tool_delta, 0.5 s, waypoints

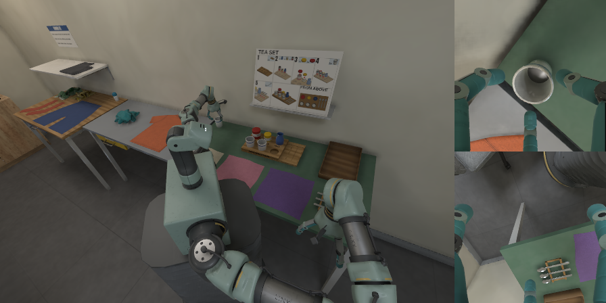R 238 695 313, 0 100 0, -18 0 98, 142, tips 0 -82 147, 71 41 147, -71 41 147. L -176 805 1318, 10 97 24, 64 12 -76, 70, tips 0 43 146, 37 -21 146, -37 -21 146. Base. Camera 892, -8 66 75, 99 13 0

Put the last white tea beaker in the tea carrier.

R500500500 L495503534500500500501t500499500i500500500m500500500 B500500500
